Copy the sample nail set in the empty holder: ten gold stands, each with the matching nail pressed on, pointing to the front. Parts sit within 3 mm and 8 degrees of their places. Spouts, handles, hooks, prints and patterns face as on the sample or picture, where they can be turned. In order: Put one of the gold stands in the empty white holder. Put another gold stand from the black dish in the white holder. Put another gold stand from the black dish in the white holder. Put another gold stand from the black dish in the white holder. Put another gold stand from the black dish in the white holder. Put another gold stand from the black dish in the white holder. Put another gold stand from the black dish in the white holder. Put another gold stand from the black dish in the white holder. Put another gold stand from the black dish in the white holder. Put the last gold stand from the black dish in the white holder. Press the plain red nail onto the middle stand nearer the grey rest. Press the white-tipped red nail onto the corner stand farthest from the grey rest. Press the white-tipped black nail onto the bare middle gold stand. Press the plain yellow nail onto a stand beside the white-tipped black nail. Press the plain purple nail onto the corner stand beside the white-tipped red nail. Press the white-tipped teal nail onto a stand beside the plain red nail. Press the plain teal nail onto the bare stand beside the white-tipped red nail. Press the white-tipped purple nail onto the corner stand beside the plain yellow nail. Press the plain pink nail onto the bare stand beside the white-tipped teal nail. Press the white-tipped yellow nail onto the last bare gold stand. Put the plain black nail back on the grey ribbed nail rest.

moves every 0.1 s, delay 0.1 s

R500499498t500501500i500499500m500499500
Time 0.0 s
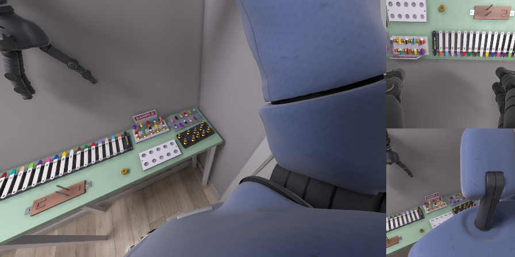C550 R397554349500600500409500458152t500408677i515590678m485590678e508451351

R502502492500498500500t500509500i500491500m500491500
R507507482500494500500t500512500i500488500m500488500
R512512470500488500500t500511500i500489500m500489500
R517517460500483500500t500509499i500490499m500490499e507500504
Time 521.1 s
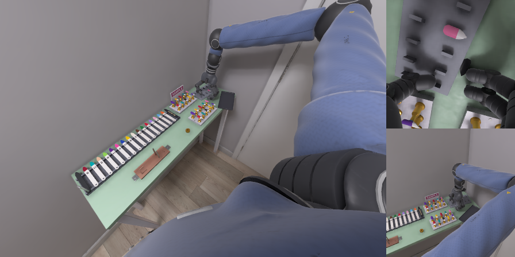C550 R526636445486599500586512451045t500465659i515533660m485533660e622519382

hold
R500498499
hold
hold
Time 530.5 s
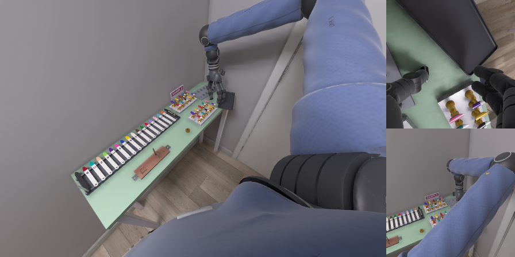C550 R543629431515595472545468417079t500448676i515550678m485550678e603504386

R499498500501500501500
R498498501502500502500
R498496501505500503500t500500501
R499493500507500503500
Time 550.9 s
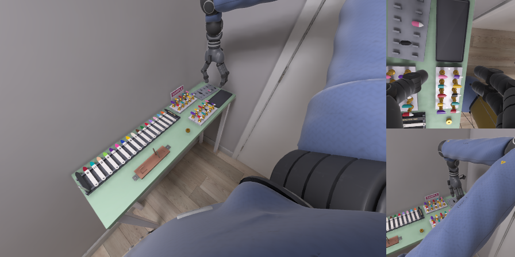C550 R536596429511599492578486439080t500448677i515551678m485551678e612484373

hold
hold
R499498498
hold
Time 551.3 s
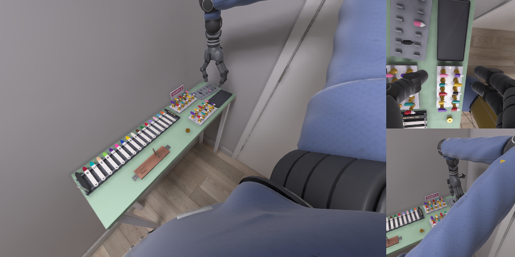C550 R536596429511599491578486439080t500448677i515551678m485551678e612484373

hold
hold
hold
hold
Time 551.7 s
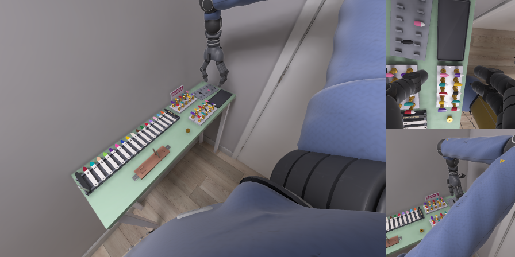C550 R536596429511599491578486439080t500448677i515551678m485551678e612484373

hold
hold
hold
hold
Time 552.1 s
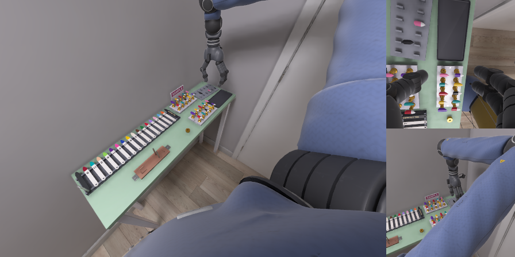C550 R536596429511599491578486439080t500448677i515551678m485551678e612484373

done
